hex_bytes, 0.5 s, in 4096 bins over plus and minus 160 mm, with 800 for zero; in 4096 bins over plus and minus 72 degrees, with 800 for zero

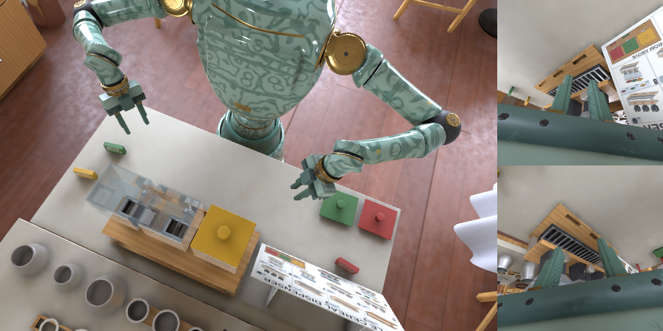R -269 891 542, 24 91 -34, 81 1 59, 50. L 200 895 346, -41 91 -9, 21 0 -98, 24. Base. Camera 1153, 6 90 43, 100 -7 0

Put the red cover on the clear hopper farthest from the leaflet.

8087FC7FF8008008008AD7F87FA801800800800C8D7E935B800
